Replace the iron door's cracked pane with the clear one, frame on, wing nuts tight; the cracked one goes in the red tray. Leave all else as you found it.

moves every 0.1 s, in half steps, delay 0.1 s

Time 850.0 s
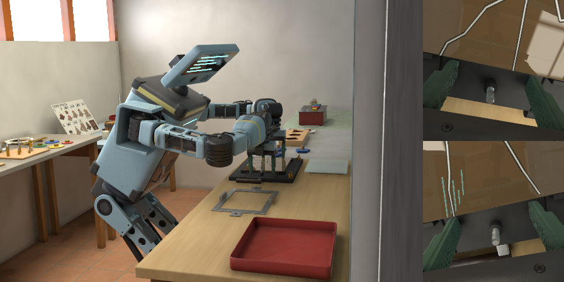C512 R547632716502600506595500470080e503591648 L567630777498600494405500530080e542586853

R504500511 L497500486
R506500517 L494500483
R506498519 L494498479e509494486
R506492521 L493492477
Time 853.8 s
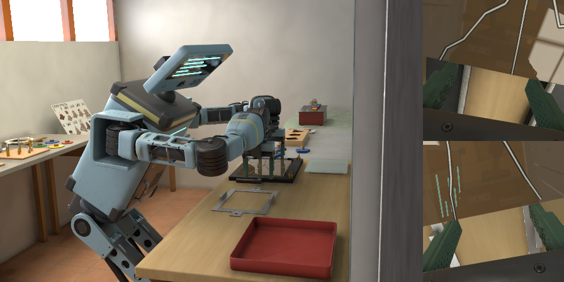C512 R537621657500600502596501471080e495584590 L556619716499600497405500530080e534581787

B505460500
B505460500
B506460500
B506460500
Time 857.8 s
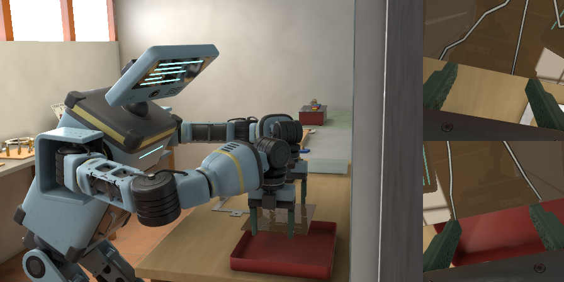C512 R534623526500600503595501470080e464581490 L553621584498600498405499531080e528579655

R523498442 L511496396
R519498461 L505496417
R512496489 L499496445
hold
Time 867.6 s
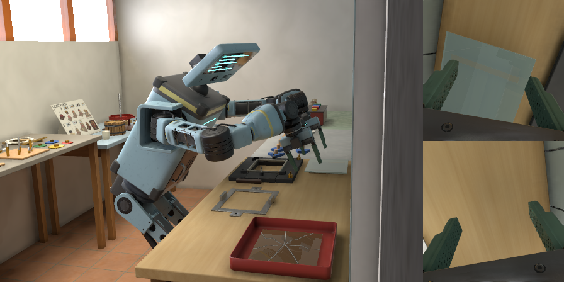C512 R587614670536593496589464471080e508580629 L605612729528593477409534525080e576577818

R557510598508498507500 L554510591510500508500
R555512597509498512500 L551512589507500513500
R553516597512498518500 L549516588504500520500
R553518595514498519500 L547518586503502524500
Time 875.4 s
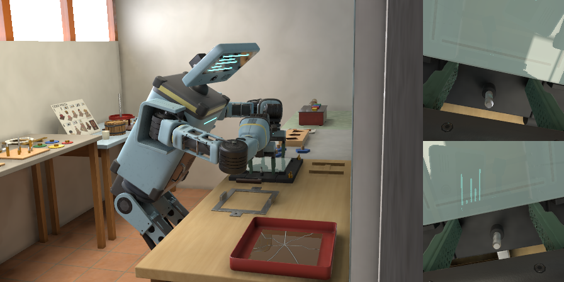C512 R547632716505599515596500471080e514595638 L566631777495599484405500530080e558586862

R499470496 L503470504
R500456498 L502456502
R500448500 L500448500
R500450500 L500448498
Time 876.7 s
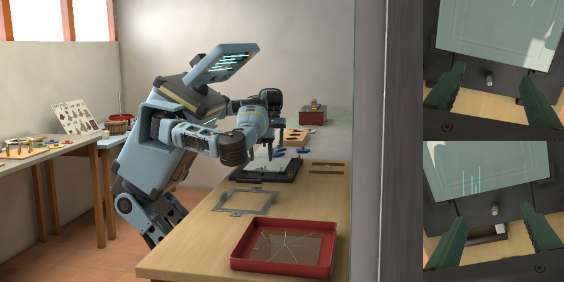C512 R545617710508599513596497471050e512587634 L565616772498598482405503530050e563579857

R473494399485502489500 L477494409495500487500
R472494394485502489500 L476492403495498487500
R470494394486502491500e411484435 L476492403493498487500e541490402
R470496394488502490500e401484439 L475494401493500487500e532486399
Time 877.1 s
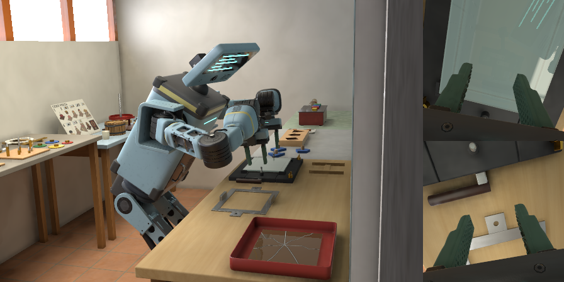C512 R539616687516599503595486471050e495584620 L560615751507597479405513529050e572579837

R470496396492500491500e393488449 L475496401494500491500
R471500398497500495500e382490453 L473498401495500495500
R471504398499500496500 L472504404495500497500
R471504398504500497500 L472504404494502499500
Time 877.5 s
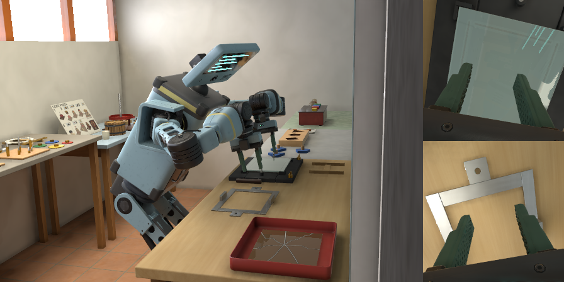C512 R532616665521598500594480471050e469582610 L554615730512596475406519528050e576577814

R469508400508500500500 L471508402493502504500
R469510402513500503500 L472512404494502509500
R469512402515498505500 L470514404496502511500
R469516402520498506500 L470516404495502513500
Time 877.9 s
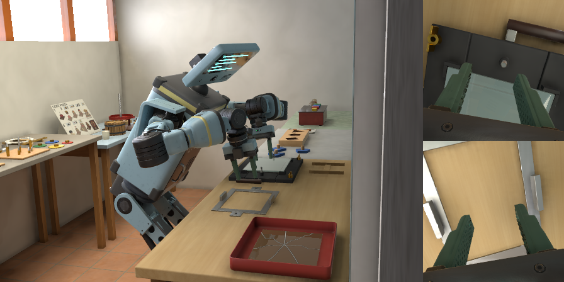C512 R525618643518598509594485470050e444578609 L547617709506596472405515529050e574580794

R468518405522498506500 L468518405495504515500
R468518407522498508500 L470520404495504517500
R469516408522498508500 L471518410495502517500
R473514422518498507500 L476514425495502513500
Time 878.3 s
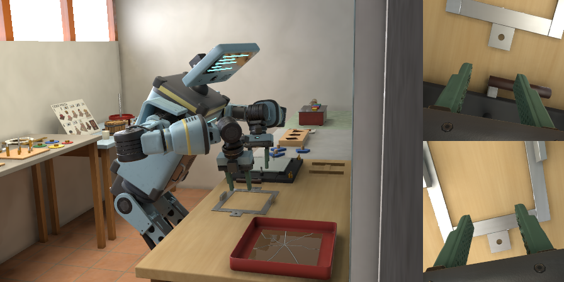C512 R518622623513596527595496469050e433575611 L539621688493595469405503531050e568584777

R480510443513498505500 L482510444496502509500
R490506469 L492506471
L498502490
hold
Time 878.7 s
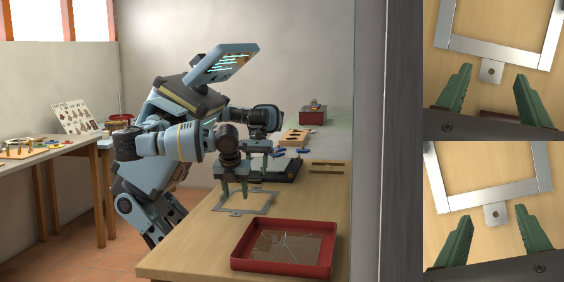C512 R515624615510594533595500470050e433575611 L537622681489594468405500532050e565586771

hold
R498526498 L498524500
R498552498500502500500 L496550501500502500500
R498556498 L496554501
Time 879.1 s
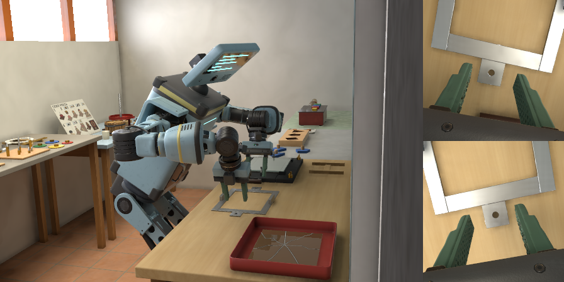C512 R515629615510594533595500470050e432575611 L536628681489594468405500532050e565589772

R498544498 L498542500
R498534500 L498532502
R498526500 L500526502
R500514500 L500516500
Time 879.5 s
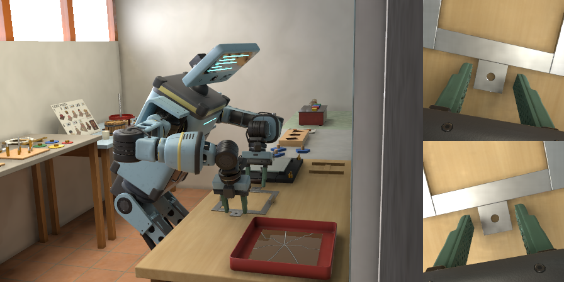C512 R515637615510594533595500469050e432576611 L536635681489594468405500533050e565593772

hold
hold
R500504500500500500460 L500502500500500500460
R500504500500500500460 L500502500500500500460
R500504500500500500460 L502502500500500500460
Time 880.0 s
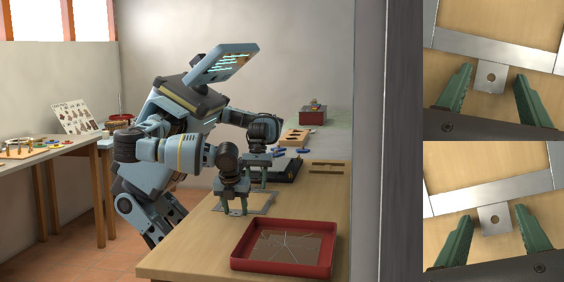C512 R514637615510594533595501469043e432576611 L536636681488594468405500533039e565593773

R504504499500500498464 L502502500500500500464
hold
hold
R502496500 L502494498
R502484500 L502482498
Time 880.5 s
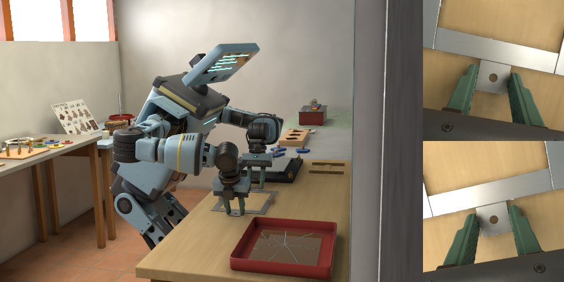C512 R514637615510594533595500469036e432576611 L536636681488594468405500532036e565593773

R502460500 L502460500
R500432502 L500434500
R498422502 L500422500
R498428502500500500500 L500428500
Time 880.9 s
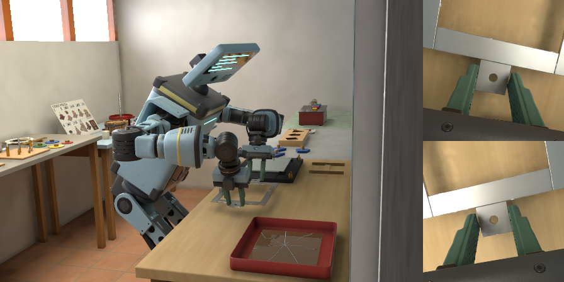C512 R515625615511594533595500469036e432575611 L536624681489594468406500533036e565587771

R500450500 L500450498
R502476500 L500476498
R500494502
L500498500
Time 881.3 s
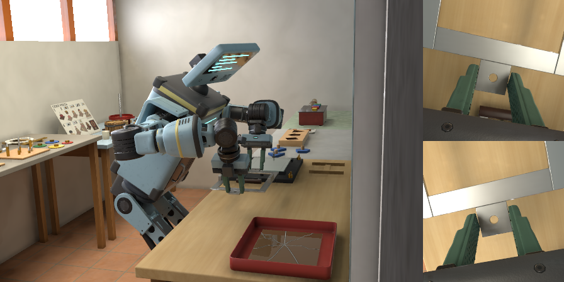C512 R515619615510594532595500469036e432575611 L536617681488594468406500533036e565583771

hold
R503498516 L501498514
R509500541 L506498540
R515500570 L512498569
R519498592 L515498591
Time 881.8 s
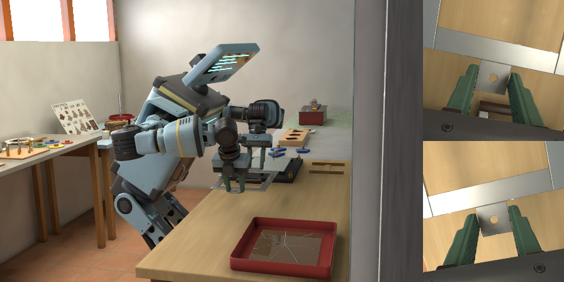C512 R516619621511594532595500469036e433575611 L537617687489594468405500533036e569584778

R521498602 L515498601498498502500
R522498606502498500500 L515498603e524508597
R522498604e542512493 L517498603e519504600
R520498604 L517500603e511504602
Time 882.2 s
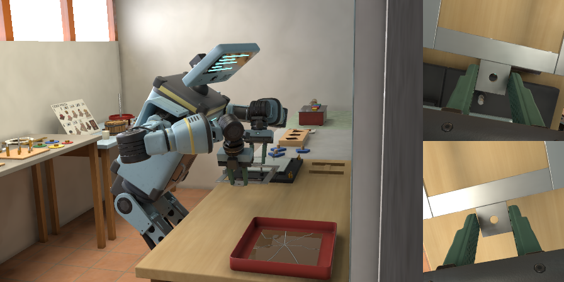C512 R520619642510594531595500469036e440578609 L542617708489594467405500532036e575586799

R520498604 L515500603e506506605
R520500606504498499500 L515500603e498506607
R522498604 L515498603e490506608
R522498604 L517498603500500500500e480502610
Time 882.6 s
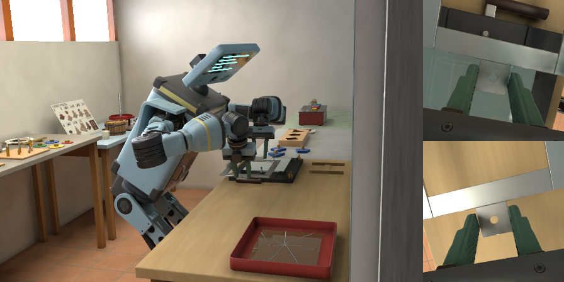C512 R525619664510594532595500469036e455582608 L546617731489594467405500532036e575587823

R522498606502498500500 L515500603e471502616
R522498604 L515498603e463498614
R522498604502498502500 L515500603500500502500e453496616
R522498604 L517500601e444492612
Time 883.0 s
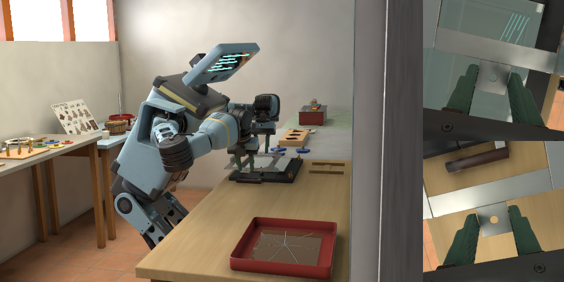C512 R530619686510594531595499470036e478586613 L551617753489594467405500531036e567587848

R522498604504498499500 L517500601500500500500
R522498604 L515500601
R519498592e590502557 L513498591500498500500
R516498574502498500500e569496549 L511498573
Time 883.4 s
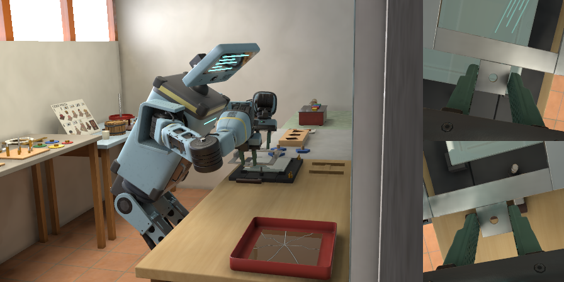C512 R534619708510594532596500470036e500587624 L555617775489594467405500531036e552584870

R510498549 L507500545
R504498522 L502500518
hold
hold
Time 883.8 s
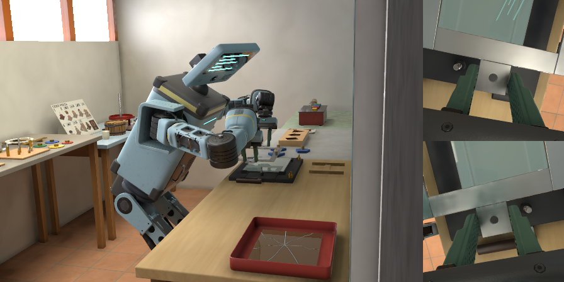C512 R536619717510594532596500471036e506587628 L556617783489594468405500530036e546582875

hold
R525502493 L525504491
R548506486502500500500 L550510484498502500500
R552510483500502502500 L555516480
